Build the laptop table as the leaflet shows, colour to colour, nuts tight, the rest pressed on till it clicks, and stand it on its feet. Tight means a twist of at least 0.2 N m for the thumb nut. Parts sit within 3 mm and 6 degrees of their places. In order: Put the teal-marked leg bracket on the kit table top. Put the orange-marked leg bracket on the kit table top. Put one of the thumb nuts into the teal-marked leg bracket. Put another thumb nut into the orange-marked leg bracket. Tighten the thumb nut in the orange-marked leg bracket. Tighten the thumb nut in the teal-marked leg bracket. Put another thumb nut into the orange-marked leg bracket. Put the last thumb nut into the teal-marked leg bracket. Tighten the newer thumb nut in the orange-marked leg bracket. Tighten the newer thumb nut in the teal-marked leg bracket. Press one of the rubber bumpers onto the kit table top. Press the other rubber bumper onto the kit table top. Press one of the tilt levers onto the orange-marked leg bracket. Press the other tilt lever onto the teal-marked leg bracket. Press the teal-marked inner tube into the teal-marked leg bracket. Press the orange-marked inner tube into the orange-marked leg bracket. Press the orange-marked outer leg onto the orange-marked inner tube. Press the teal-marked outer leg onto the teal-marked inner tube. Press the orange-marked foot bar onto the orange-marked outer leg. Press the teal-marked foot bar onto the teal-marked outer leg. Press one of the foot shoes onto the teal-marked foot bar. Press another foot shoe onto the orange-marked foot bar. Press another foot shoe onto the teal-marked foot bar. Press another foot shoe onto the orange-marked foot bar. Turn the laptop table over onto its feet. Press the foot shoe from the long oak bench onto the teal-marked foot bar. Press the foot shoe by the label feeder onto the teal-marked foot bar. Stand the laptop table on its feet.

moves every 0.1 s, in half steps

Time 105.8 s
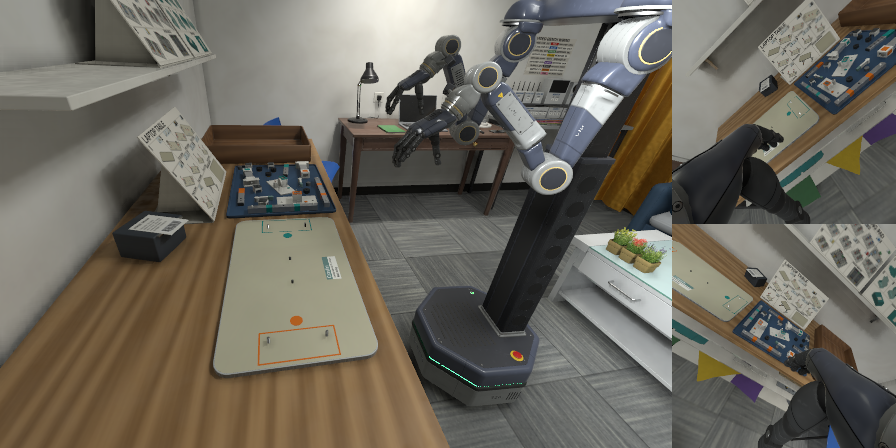C530 R566550533500600500401500488096t515488623i521606624m504606625r487607622l472604602e627565543 L559566445500600500599500512096t515512623i521394624m504394625r487393622l472396602e641566435

R503498499 L503498499
Lm500502500
Li498500500m500519499r500511501l500502501
Li496500500m500544485r500542494l502524507
Li495500500m501554462r502563467l506554496
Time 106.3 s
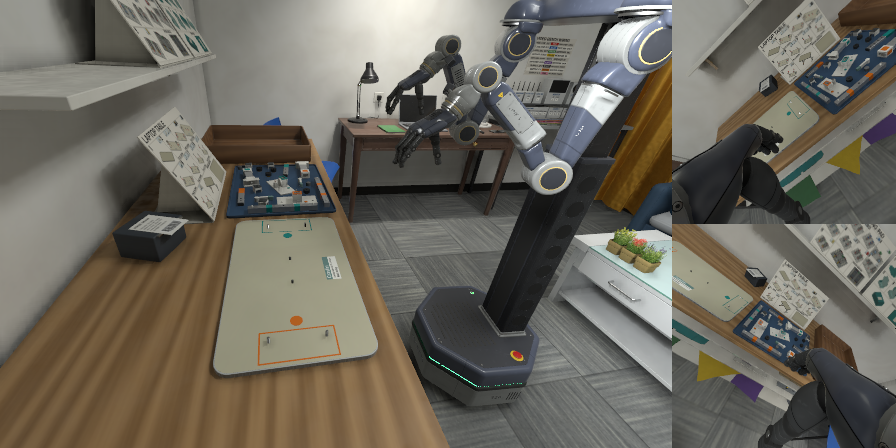C530 R566550533500600500401500488096t515488623i521606624m504606625r487607622l472604602e627565543 L559565445500600500599500512091t515512623i519394624m504418622r487411622l472403606e641566435

Lm502540457r503549448l507560468
Li498500500m502516470l505537455
Lm501504488r501503481l501510466
Lm500501494l500500486
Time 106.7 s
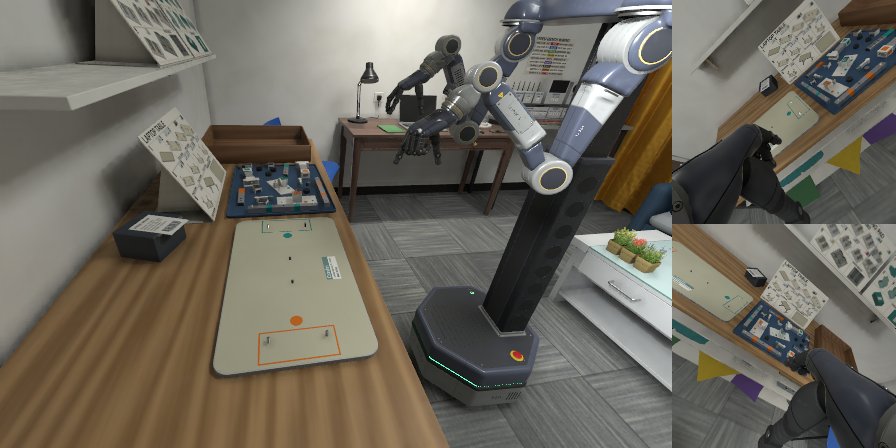C530 R566550533500600500401500488096t515488623i521606624m504606625r487607622l472604602e627565543 L559565445500600500599500512072t515512623i516395624m506456580r490460572l479463570e641566435

Lm500500496r500500498l500498495
Rm500498500 Lm500500497r500499496l500499497
Ri498500500m500481499r500489501l500498501
Ri496500500m500456485r500458494l502476507 Lr500500498
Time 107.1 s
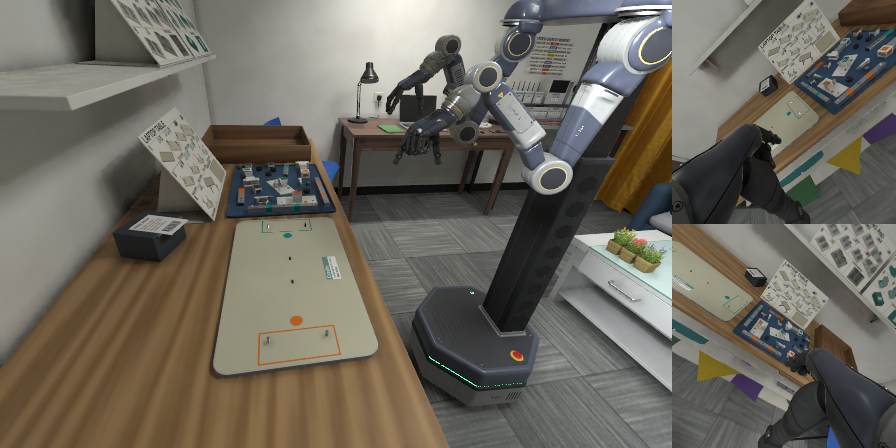C530 R566550533500600500401500488096t515488623i521606624m504604625r487606622l472604602e627565543 L559565445500600500599500512072t515512623i515394624m506456575r490460568l478461560e641566435

Ri495500500m502446462r502437467l506446496 Lr500500499
Rm502460457r503451448l507440468
Ri498500500m502484470l505463455
Rl501490466
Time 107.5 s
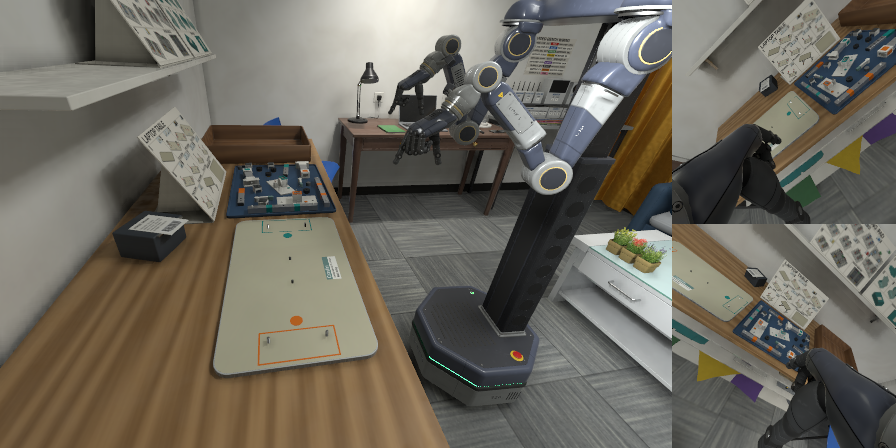C530 R566550533500600500401500488071t515488623i516604624m506544581r490540574l479538576e627565543 L559565445500600500599500512072t515512623i515394624m506457575r490460566l478461560e641566435

Rm500499494l500500486
Rt500501500i500499500m500500496r500500495l500501494 Lt500499500i500501500
R498500487500484500500t500509501i500491501m500500497 L502492501500516500500t500491502i500509502
R492502468500460500500t500514501i500488501 L504480500500540500500t500488501i500512501
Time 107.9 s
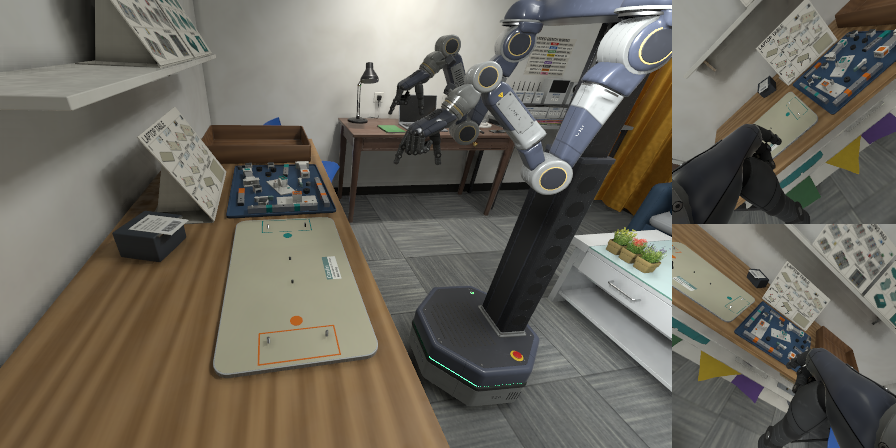C530 R566550532500600500401500483067t515491624i515602625m506544575r490540567l479539560e626565544 L559565445500600500600500507067t515509624i515398625m506457575r490460566l478461560e640566435

R490510456500446500500t500515501i500485501 L506472501500554500500t500485501i500515501
R490520451500440500500t500513500i500486500 L506474501502558501500t500489500i500512500
R490528451499440502500t500513500i500487500 L509478500502558501500t500489500i500512500
R490538451499442502500t500503500i500498500 L512480502500560500500t500488500i500512500
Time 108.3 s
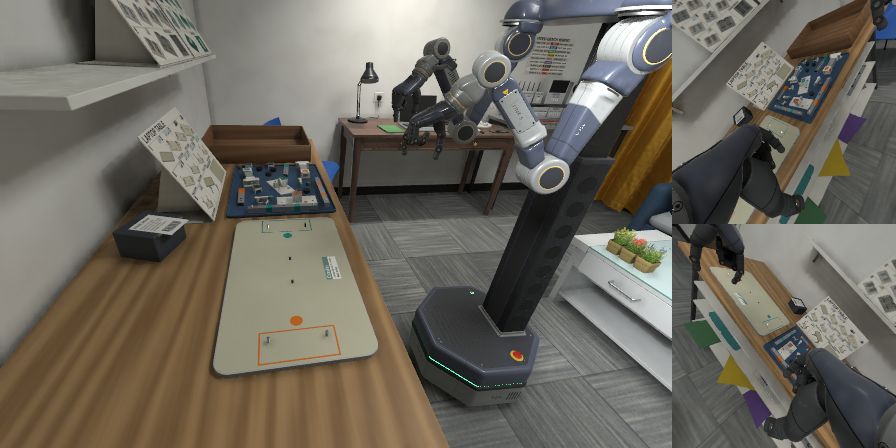C530 R563554522500600501418500442039t515509624i515583625m506544575r490540566l479539560e625565544 L560560446500600500593500464042t515493625i515416625m506457575r490460566l478461560e635564432

R490546451498442499500t500511500i500491500m500500498r500501499l500500499 L515484506500560500500t500490500i500505500
R489552450498442499500t500503500i500496500m500500499r500501500l501500500 L515488506500558500500t500497500i500504500
R487558449499442502500t500503500i500495500m500500501 L516494504500558500500t500498500
R489562450499440502500t500501500i500497500m500500501 L518498505501558498500t500501500
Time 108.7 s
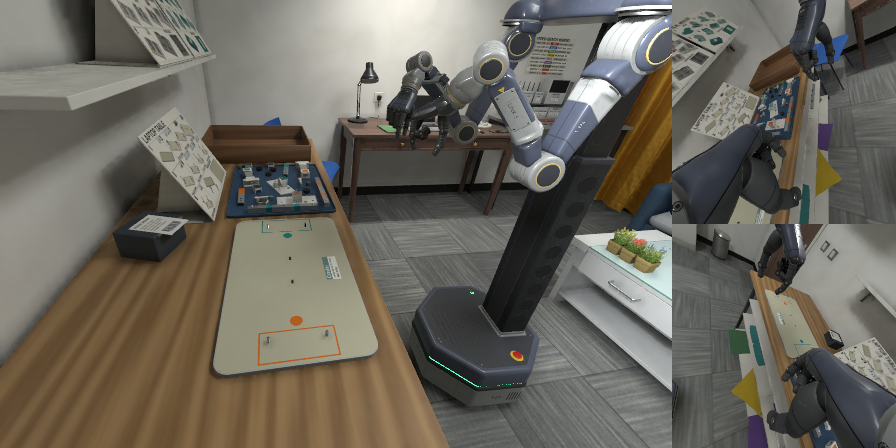C530 R560564512500600500447501415030t515515624i515577625m506544573r490540566l479539560e625565544 L562557447500600500572500430031t515485625i515422625m506457575r490460566l478461560e629562429

R490564449499440502500t501514498i501485498m500500498r500500498l500500498 L518502505501558498500t500492499i500510499m500500498r500500498l501500498
R489566450499442502500t500502500i499500500m501500500r500499500l499500500 L518506505500558500500t500499500i500501500m500500499r500501500l501500500
R489566450500442500500m500500501 L519512506500558500500t500499500i500498500r500500501e487488465
R489564450500442500500i499508501r500500501l500500501 L518518508500558500500m500500501r500500501e492486445
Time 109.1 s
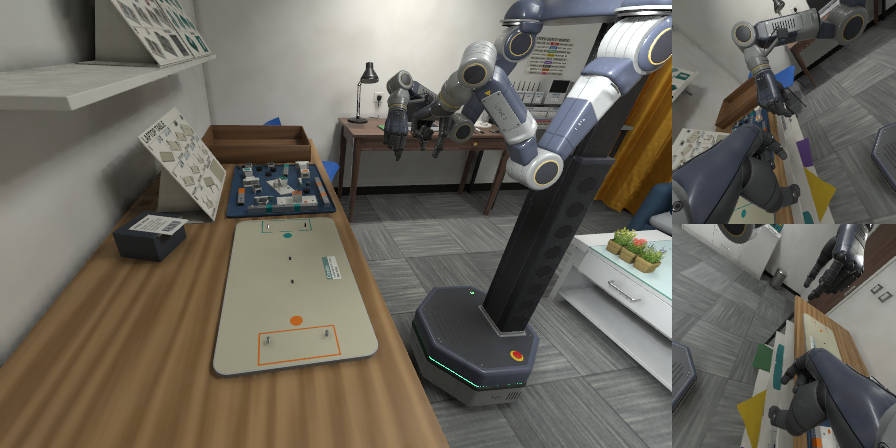C530 R557581499500600500497500400024t515520624i515573625m507544574r490540566l478539559e619563543 L566559449500600500528500404026t515482624i516426625m506457573r490460566l479461560e625559424

R493544464499458502500 L519524506501558498500e493484443
R499516486499482502500 L519530506501558498500e491484450
R503502499 L519536506500556500500e490482456
R503498502 L518540508500556500500e489482462
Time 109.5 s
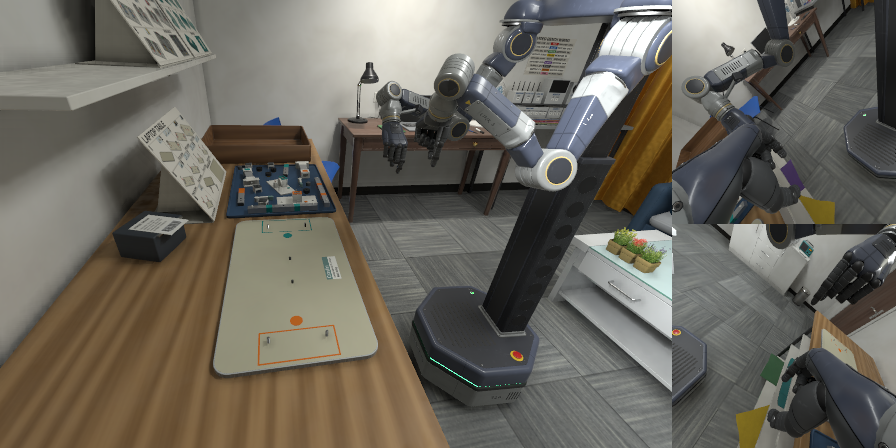C530 R555587494500600500517500401027t515518624i515576626m506544575r490540566l479539560e615561543 L570566450500600500483500401027t515482625i515424625m506457574r490460566l479461560e624556413

L513530505502542501500e490484476
L506512501
L502500501500504500500
hold
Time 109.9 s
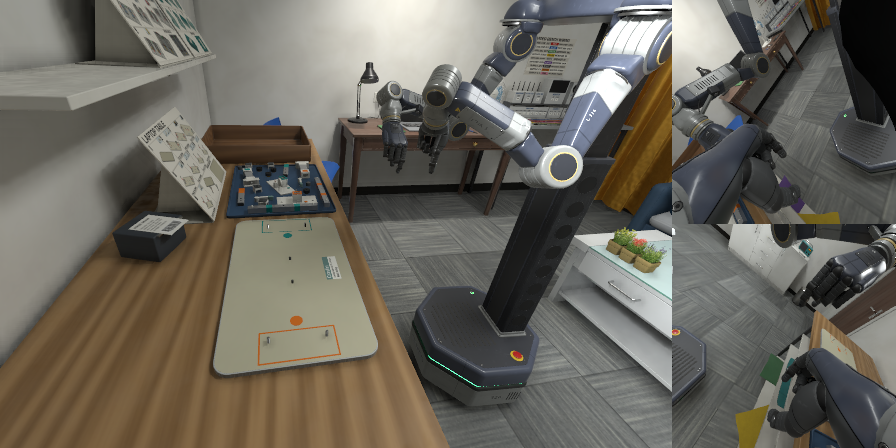C530 R555587494500600500516500401027t515517624i515576626m506544575r490540566l479539560e615561543 L571570450500600500464500407027t515482625i515424625m506457574r490460566l479461560e623554410

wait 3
L503498502
R504498500
hold
R502498501
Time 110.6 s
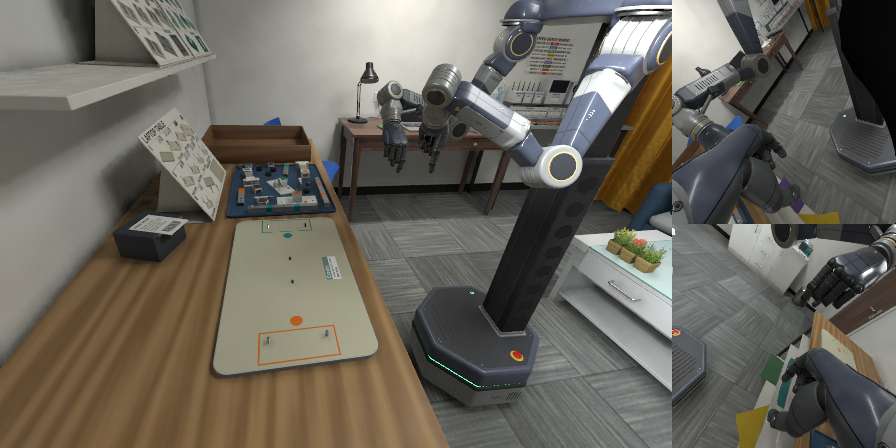C530 R556587494500600500516500401027t515517624i515576626m506544575r490540566l479539560e616561543 L572569451500600500464500407027t515482625i515424625m506457574r490460566l479461560e623554410

hold
hold
B504499499
B511498497
L500500500 B518496494
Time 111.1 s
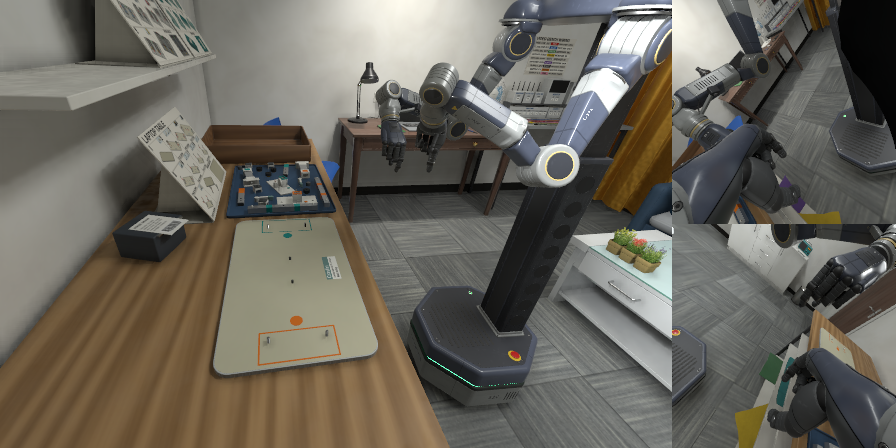C530 R554586495500600500516500401027t515517624i515576626m506544575r490540566l479539560e613561543 L570569451500600500464500407027t515482625i515424625m506457574r490460566l479461560e620554410

B524495492
B530493491
B535492490
B540491488
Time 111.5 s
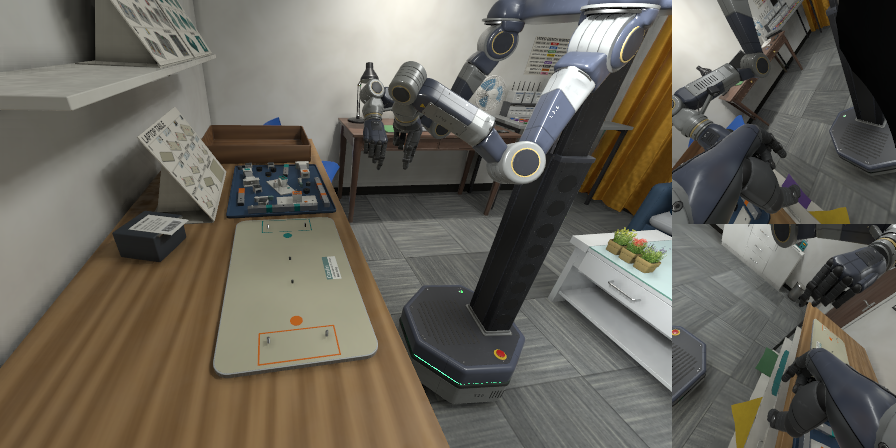C530 R538587501500600500513500401027t515517624i515576626m506544575r490540566l479539560e601561546 L553569456500600500461500408027t515482625i515424625m506457574r490460566l479461560e605554413

B544490486
B548489485
B551488484
L501500503 B553488483
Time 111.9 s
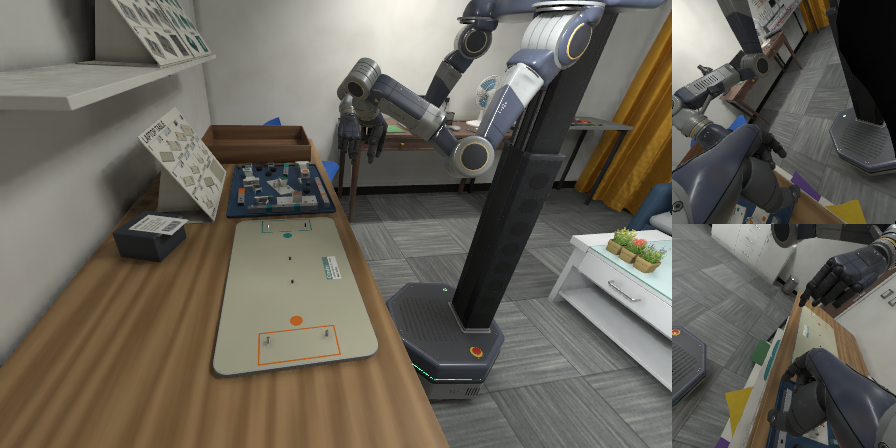C530 R519586508500600500508500400027t515517624i515576626m506544575r490540566l479539560e583561552 L532569463500600500457500410027t515482625i515424625m506457574r490460566l479461560e580554419

B554488483
B554488484
B553488484
B552488484
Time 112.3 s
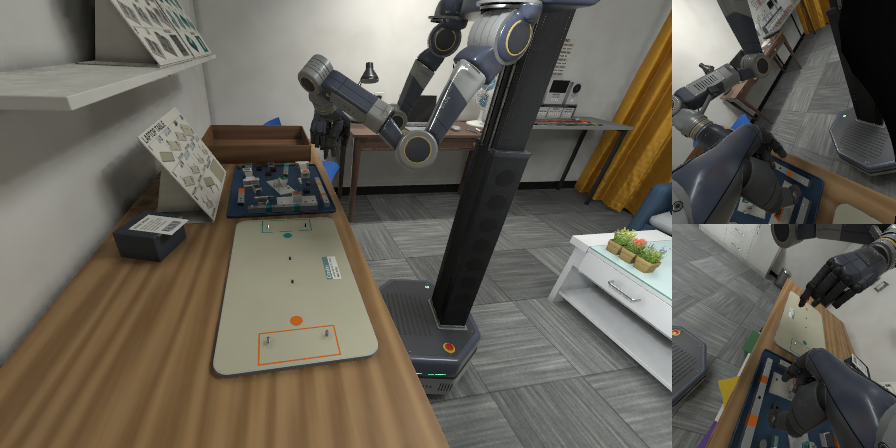C530 R493587521500600500503500400027t515517624i515576626m506544575r490540566l479539560e562561559 L503569475500600500452500412027t515482625i515424625m506457574r490460566l479461560e552554427

B549489484
B546490486
B542490487
B538491488
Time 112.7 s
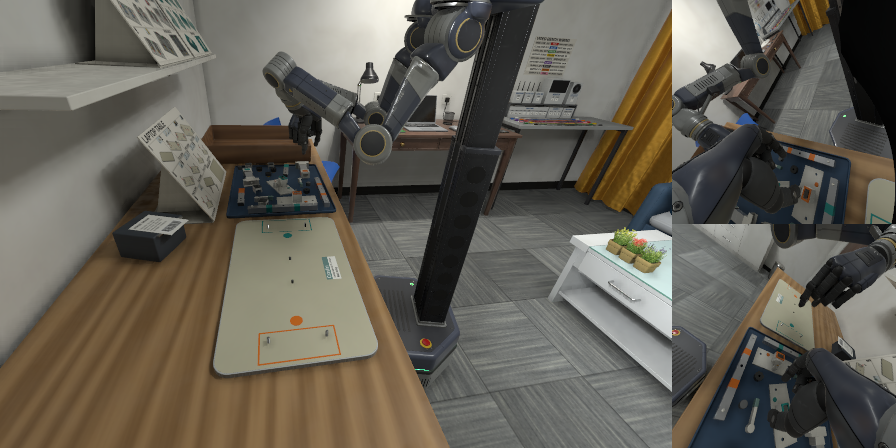C530 R474587531500600500498500400027t515517624i515576626m506544575r490540566l479539560e544561567 L482570485500600500448500415027t515482625i515424625m506457574r490460566l479461560e528554435

B532493490
B526495492
B520496494
B514497496
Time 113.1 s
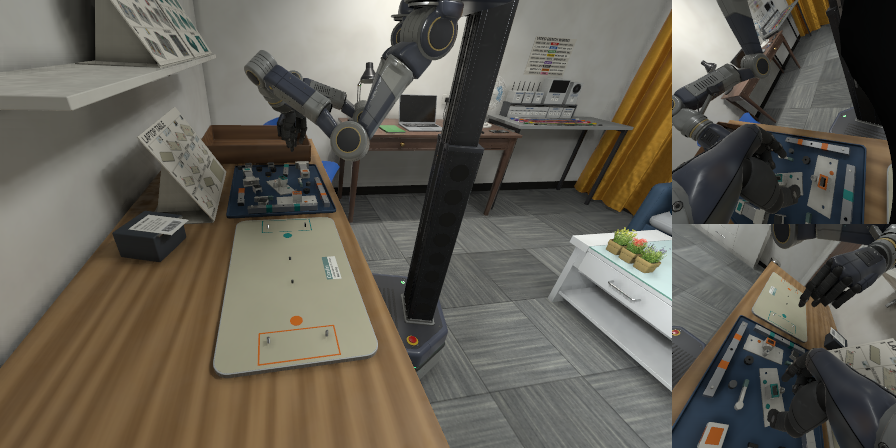C530 R464587537500600500496500400027t515517624i515576626m506544575r490540566l479539560e534561571 L471570491500600500446500416027t515482625i515424625m506457574r490460566l479461560e514554440

hold
hold
hold
hold
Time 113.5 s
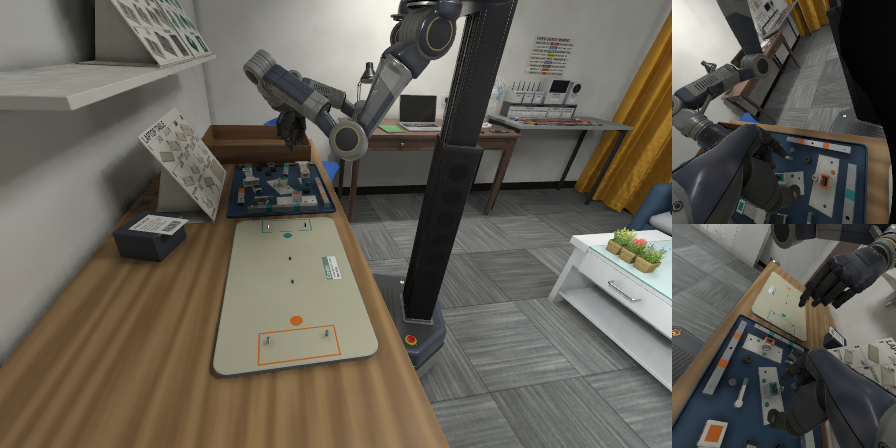C530 R464586537500600500496500400027t515517624i515576626m506544575r490540566l479539560e532561572 L471569491500600500446500416027t515482625i515424625m506457574r490460566l479461560e512554441

hold
hold
hold
hold
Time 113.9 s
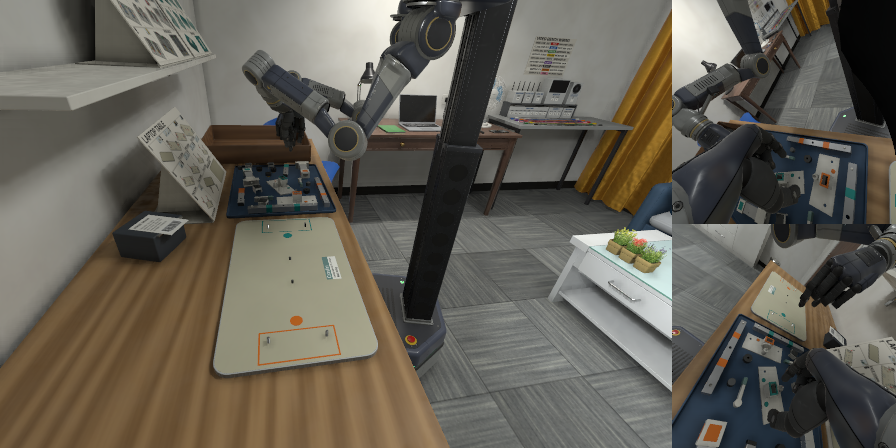C530 R463587537500600500496500400027t515517624i515576626m506544575r490540566l479539560e532561572 L470570491500600500446500416027t515482625i515424625m506457574r490460566l479461560e512554441

hold
R494520483500478500500 L507520499500522500500e491492495
R482542467500456500500 L510544503500544500500e483486489
R476548461500448500500 L508556502500550500500e479480484
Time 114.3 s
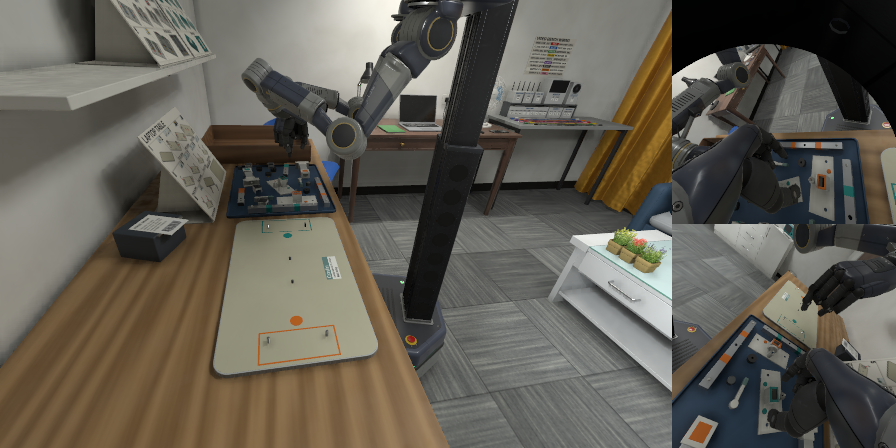C530 R461593532500600500518500402027t515517624i515576626m506544575r490540566l479539560e527558572 L472576492500600500429500430027t515482625i515424625m506457574r490460566l479461560e511553440

R477542462500448500500 L506560501500550500500e475474484
R481532464499450502500 L506564501500550500500e471470486
R485528469499454502500 L508570502502550501500e466468491
R492534482499470502500 L506574501502550501500e463466500
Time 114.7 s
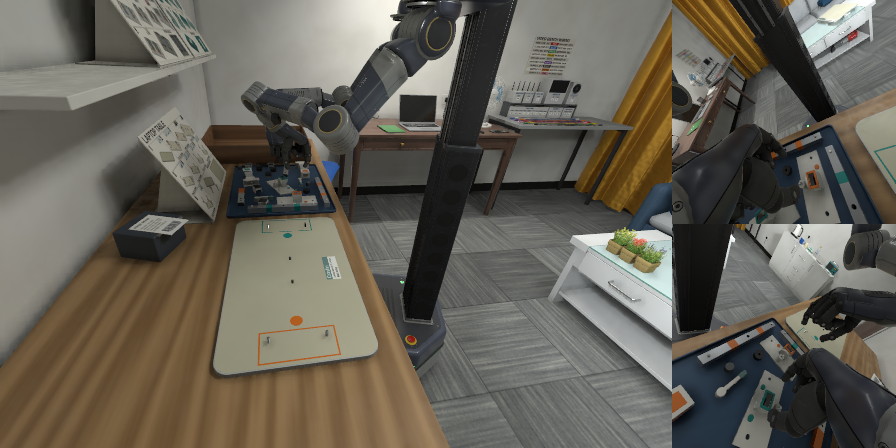C530 R456600525500600500549500413027t515517624i515576626m506544575r490540566l479539560e513549568 L473589492500600500409500458027t515482625i515424625m506457574r490460566l479461560e504546437

R498540492499488502500 L503576499500546500500e470476518
R503528499 L502568501500528500500e485492524
L503552502500510500500
L503528499
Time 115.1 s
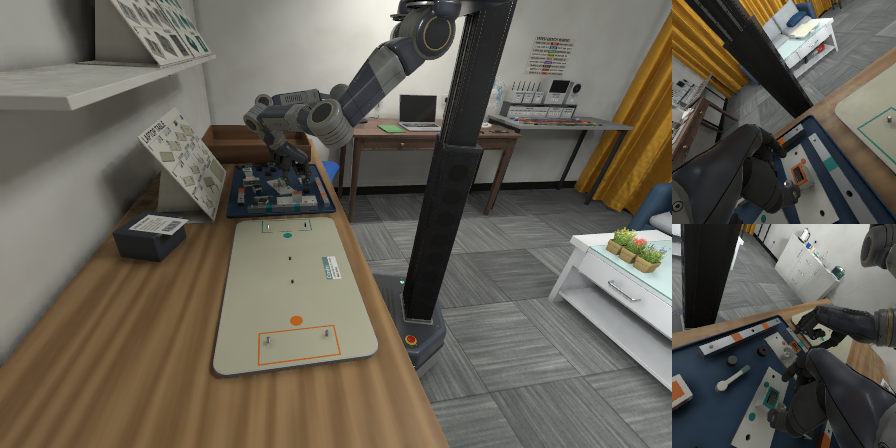C530 R456606524500600500554500416027t515517624i515576626m506544575r490540566l479539560e511547566 L473605492501600500402501479027t515482625i515424625m506457574r490460566l479461560e501544440

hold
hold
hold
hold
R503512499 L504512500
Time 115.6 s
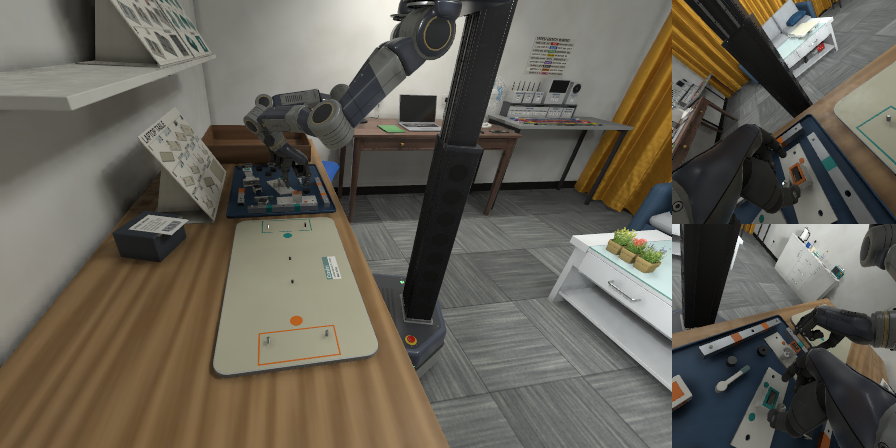C530 R456606524500600500554500416027t515517624i515576626m506544575r490540566l479539560e511547566 L473606492500600500402500479027t515482625i515424625m506457574r490460566l479461560e501544440

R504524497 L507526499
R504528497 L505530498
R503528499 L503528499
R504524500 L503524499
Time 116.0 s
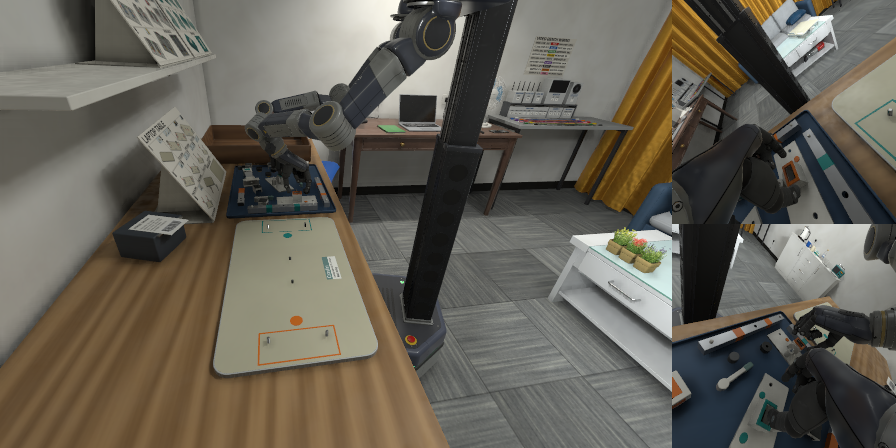C530 R456611524500600500554500416027t515517624i515576626m506544575r490540566l479539560e510547564 L473611491500600500402500479027t515482625i515424625m506457574r490460566l479461560e502545442

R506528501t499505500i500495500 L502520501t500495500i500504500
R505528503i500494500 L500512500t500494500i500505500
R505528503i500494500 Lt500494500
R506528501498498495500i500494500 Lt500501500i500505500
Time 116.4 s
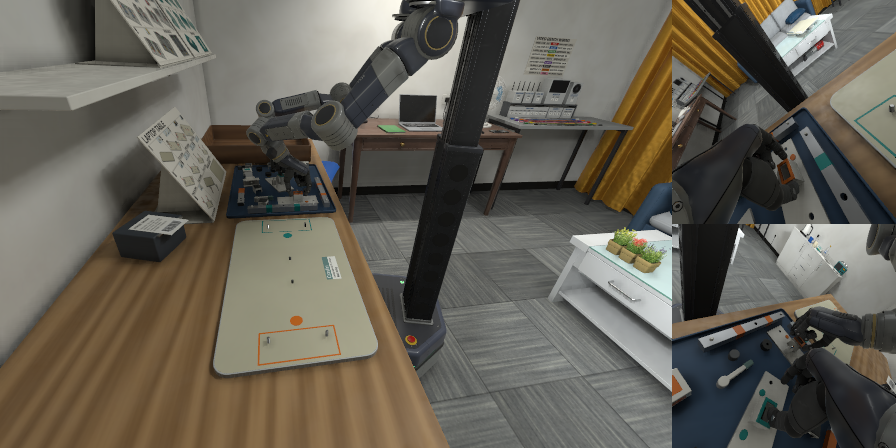C530 R455611524497600501553502415023t517519624i515571626m506544574r490540566l479539560e510546564 L474615491500600500402500479020t515477625i516428625m506457574r490460566l479461560e502546443

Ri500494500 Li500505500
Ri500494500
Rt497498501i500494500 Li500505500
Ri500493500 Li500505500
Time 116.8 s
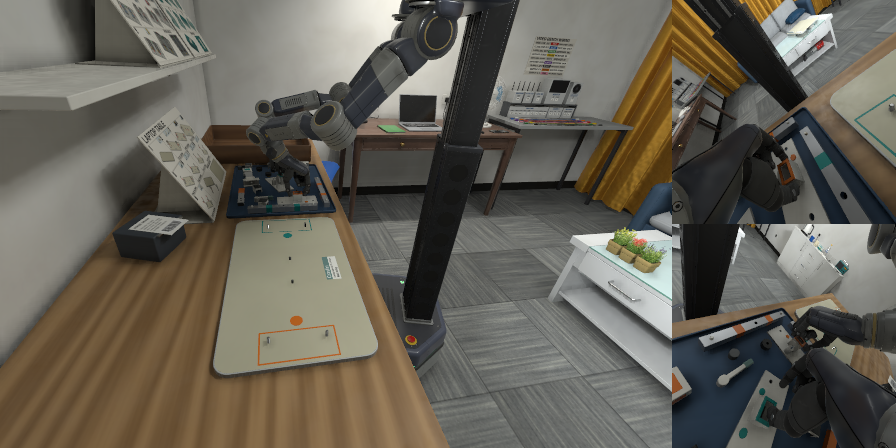C530 R455611524497600502554503416019t518520624i515564626m506544574r490540566l479539560e510546564 L474615491500600500402500479020t515480625i516433626m506457574r490460566l479461560e502546443

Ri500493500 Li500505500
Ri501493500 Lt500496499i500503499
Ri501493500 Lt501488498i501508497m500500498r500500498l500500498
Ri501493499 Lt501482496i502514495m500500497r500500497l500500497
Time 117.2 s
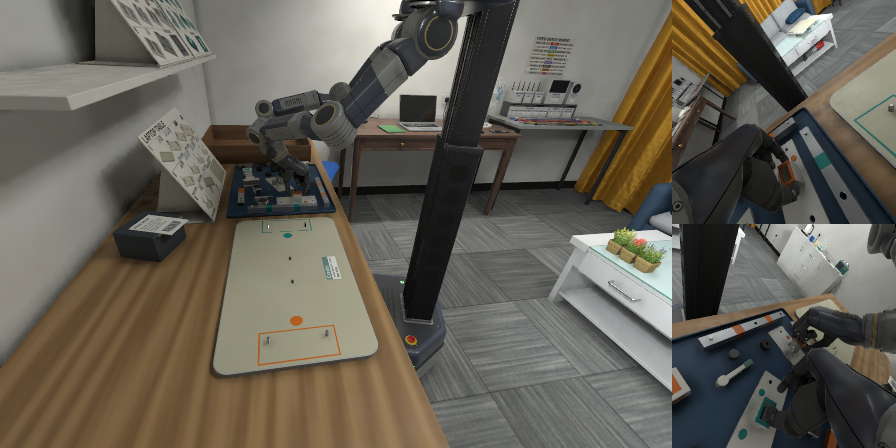C530 R455611524498600502554503416016t518519624i516557626m506544575r490540566l479539560e510546564 L474615491500600500402500479019t515479624i516436625m506457574r490460566l479461560e502546443

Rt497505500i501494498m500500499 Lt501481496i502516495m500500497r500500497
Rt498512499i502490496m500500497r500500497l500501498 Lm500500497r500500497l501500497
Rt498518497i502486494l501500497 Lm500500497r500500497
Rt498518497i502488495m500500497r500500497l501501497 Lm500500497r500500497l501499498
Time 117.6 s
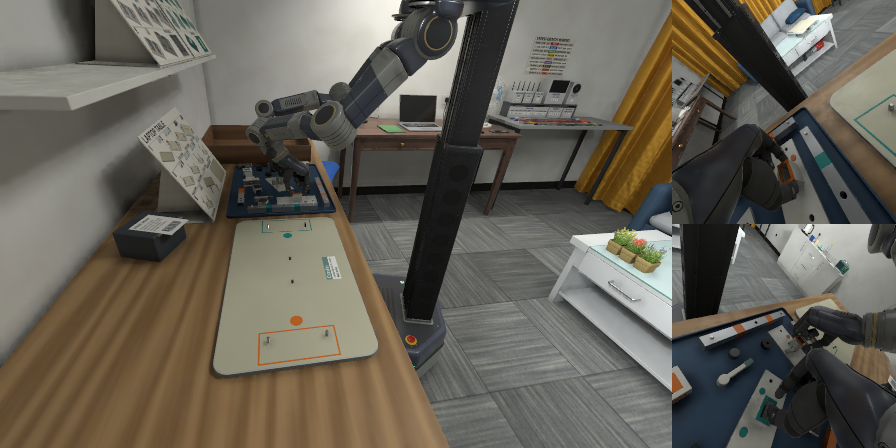C530 R455611524497600502554503416006t518522624i518543622m506544572r490540564l479539558e509546564 L474615491500600500402500479016t515477624i515436625m506456570r490460562l479461556e502546443

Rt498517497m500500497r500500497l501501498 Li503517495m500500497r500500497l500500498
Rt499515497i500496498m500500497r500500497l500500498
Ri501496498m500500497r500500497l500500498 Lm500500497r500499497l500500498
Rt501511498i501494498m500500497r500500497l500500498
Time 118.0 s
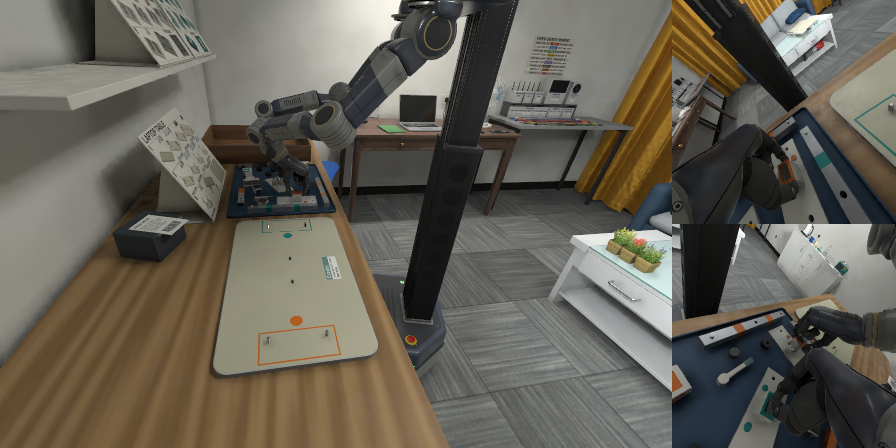C530 R455612524498600501554503416000t515530622i520540621m506544568r491540560l479540555e509546564 L474615491500600500402500479016t515477624i516436625m506456566r491460559l479460553e502546443

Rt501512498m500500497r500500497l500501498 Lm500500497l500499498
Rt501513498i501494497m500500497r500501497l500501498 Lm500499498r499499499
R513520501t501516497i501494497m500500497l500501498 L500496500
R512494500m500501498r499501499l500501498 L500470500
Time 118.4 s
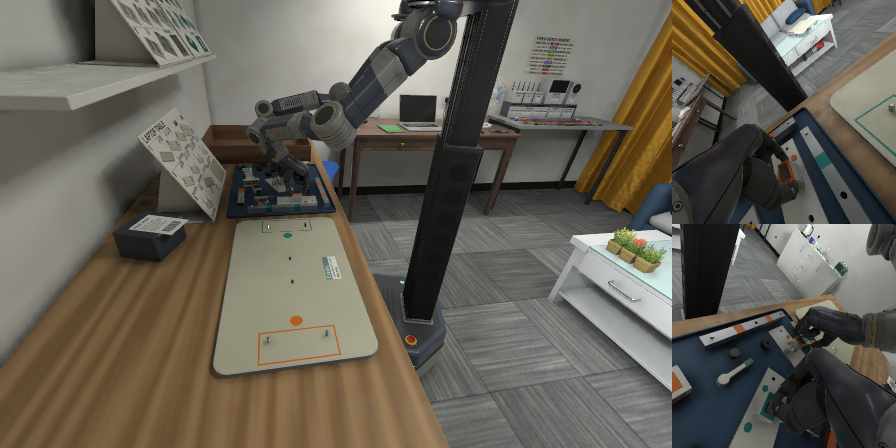C530 R455611524498600501554502416000t514531623i519540622m506544564r491541557l478541552e510546564 L474614492500600500402500479017t515477624i516436625m506455563r490459557l479459552e502546443

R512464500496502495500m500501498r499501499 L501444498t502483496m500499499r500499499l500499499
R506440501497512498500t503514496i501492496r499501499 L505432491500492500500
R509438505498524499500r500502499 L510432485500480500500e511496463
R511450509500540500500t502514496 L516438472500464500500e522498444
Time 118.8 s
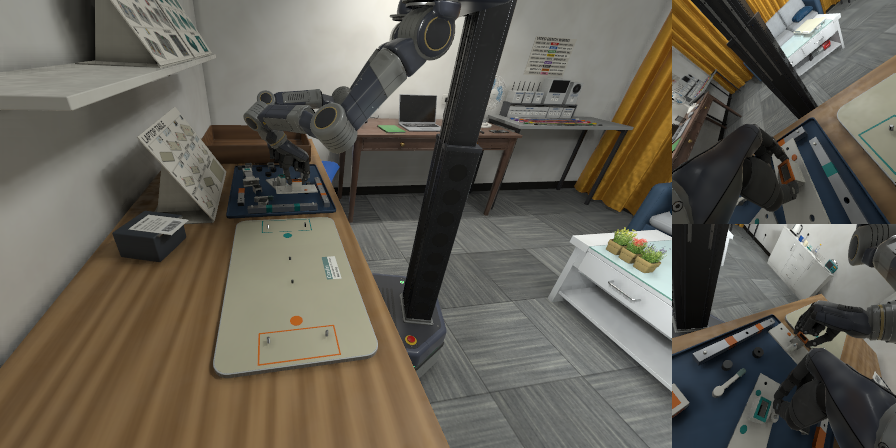C530 R456601524499600500546500411000t514533623i518542623m506545563r490542556l478542551e514550567 L474601490500600500404500472017t515477624i516436625m506454563r490458556l478458551e504545436

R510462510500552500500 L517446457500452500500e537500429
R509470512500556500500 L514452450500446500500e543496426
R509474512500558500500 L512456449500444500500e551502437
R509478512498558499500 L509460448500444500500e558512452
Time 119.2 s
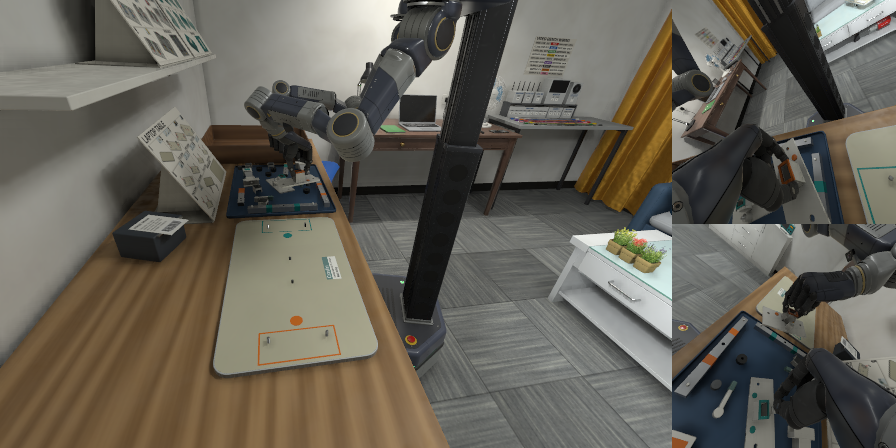C530 R458595527499600500511500401000t514534623i518543623m506545563r490543556l478542551e526558570 L476591481499600500419499441017t515477624i516436625m506454562r490458556l478458551e514546420

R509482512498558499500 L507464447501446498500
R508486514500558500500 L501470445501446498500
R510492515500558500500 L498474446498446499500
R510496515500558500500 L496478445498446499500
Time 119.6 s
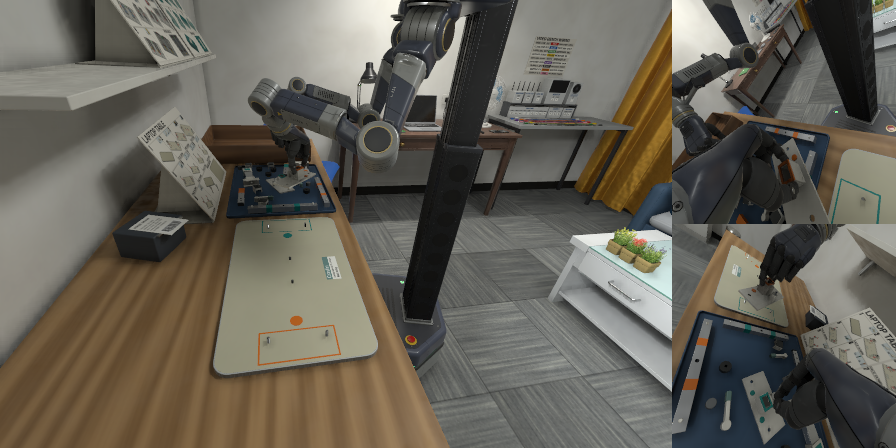C530 R460591530500600500460499408000t514534623i518543623m506545563r490543556l478542551e539564568 L477582467500600500456500410017t515477624i516436625m506454562r490458556l478458551e528550414

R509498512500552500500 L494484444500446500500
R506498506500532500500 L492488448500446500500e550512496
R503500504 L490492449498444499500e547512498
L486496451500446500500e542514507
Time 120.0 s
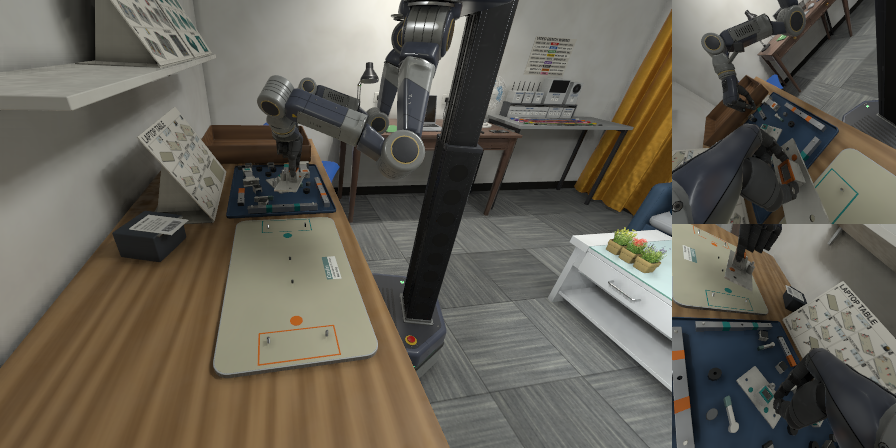C530 R461590531500600499438499421000t514534623i518543623m506545563r490543556l478542551e545566566 L475580456500600500492500400017t515477624i516436625m506454562r490458556l478458551e540553414

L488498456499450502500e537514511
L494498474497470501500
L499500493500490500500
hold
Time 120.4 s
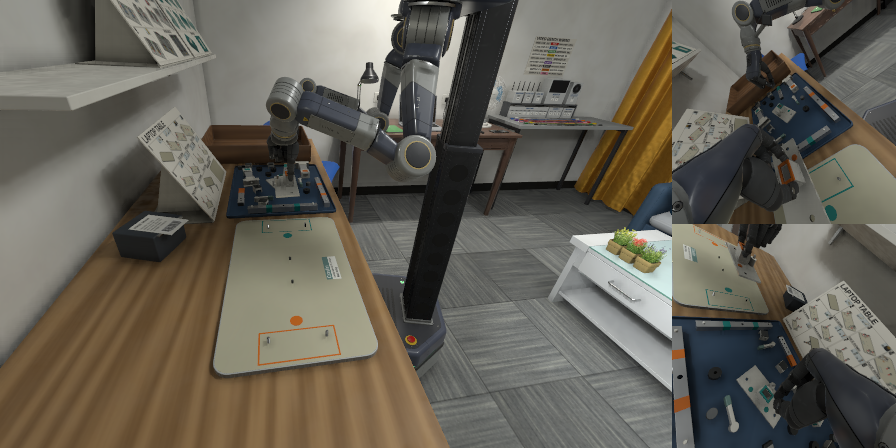C530 R461591532500600500438500421000t514534623i518543623m506545563r490543556l478542551e545566566 L473580448500600500522500403017t515477624i516436625m506454562r490458556l478458551e546555415

hold
hold
hold
R499500497500474500500t503511496i501494497m500500501r500500501l500500501
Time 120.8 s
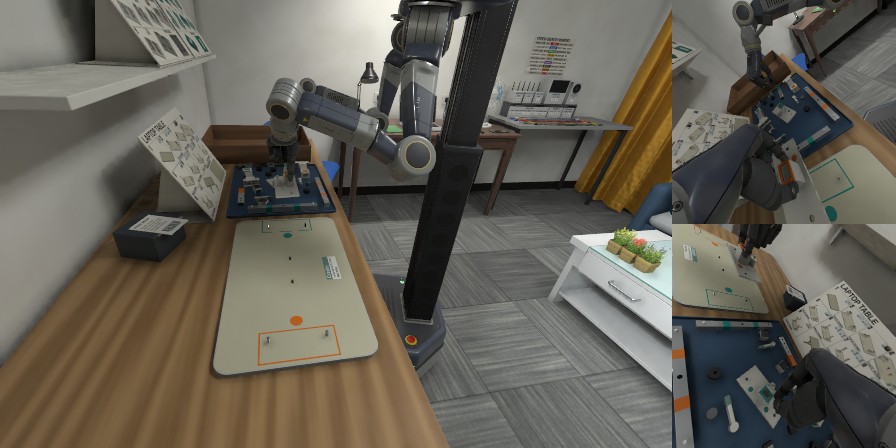C530 R461591531500600500441500419000t514534623i518543623m506545563r490543556l478542551e545566566 L473580448500600501522501403017t515477624i516436625m506454562r490458556l478458551e546556415

R494502494500448500500t502500499i499510502m500499505r500499504l501498502 Lt503483496r500499500
R490508497500440500500t501487501i497526503m500498508r500498507l500499504 L502498501
R490514497500438500500t501483501i498530502m500500506r500498508l500498505
R491516495500438500500m500501504
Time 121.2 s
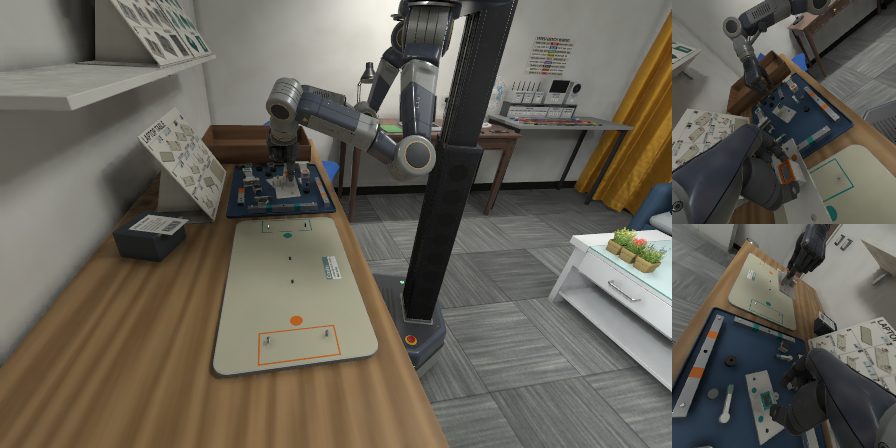C530 R458593530500600500484500401020t515521624i516569625m506544570r490541564l478540556e533562569 L473580448500600500522500402017t516477624i516436625m506454562r490457556l478458551e546555415

R494518494500440500500i499511500m500501503r500499503l500500502
R493520496500440500500m500500504l501500502
R491520495500440500500m500499503r500500501
R491518495499440502500l500500502
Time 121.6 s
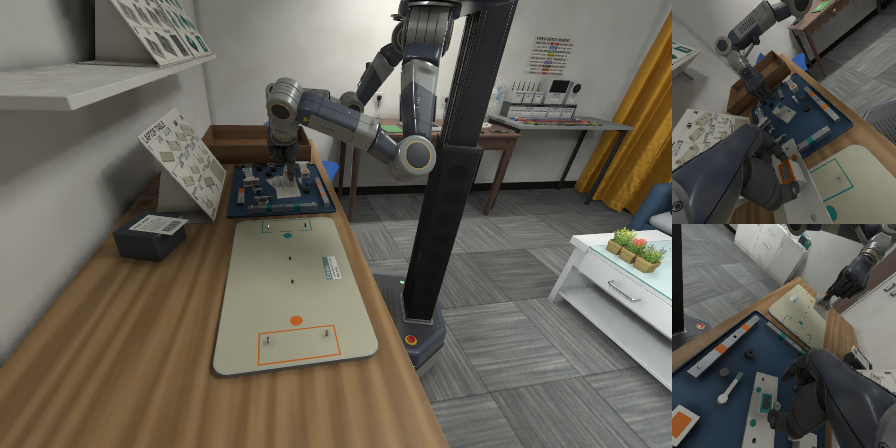C530 R456598529500600500530500405028t515517624i515576626m506544574r490540566l479539558e519554570 L473580448500600500522500402017t516477624i516436625m506454562r490457556l478458551e546555415

R493520496499442502500
R497532498500460500500l500500501
R500540500500480500500
R503526502500492500500
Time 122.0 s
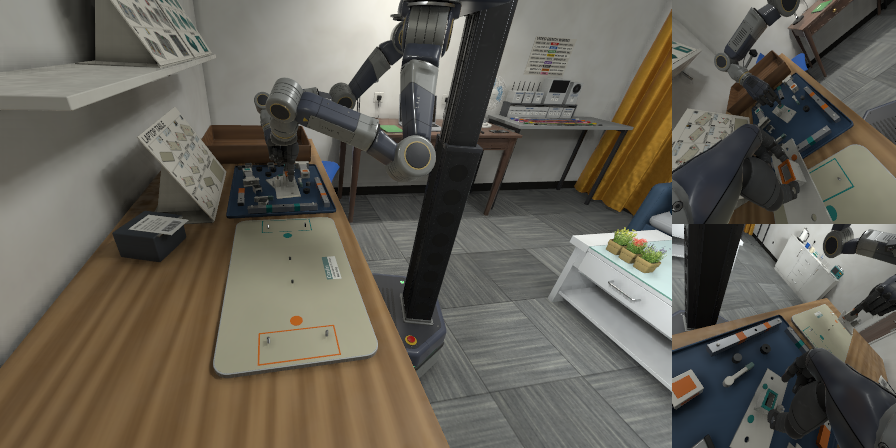C530 R455604528500600500554500416027t515517624i515576626m506543574r490540566l478539559e510547567 L473580448500600501522500402017t516477624i516436625m506454562r490457556l478458551e546556415

hold
R502500501
hold
hold
hold
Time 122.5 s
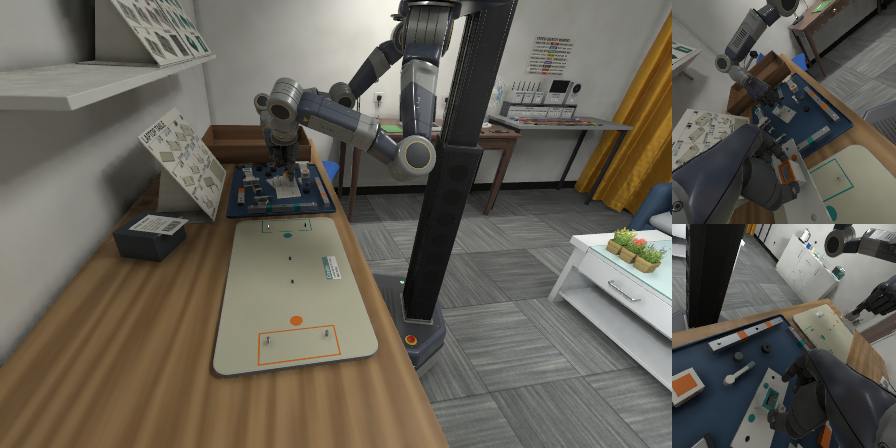C530 R455606528500600500554500416027t515517624i515576626m506543574r490540566l478539559e510546567 L473580448500600501522500402017t516477624i516436625m506454562r490457556l478458551e546556415

R502512501
R503526502499500502500
R503530502
R503530502
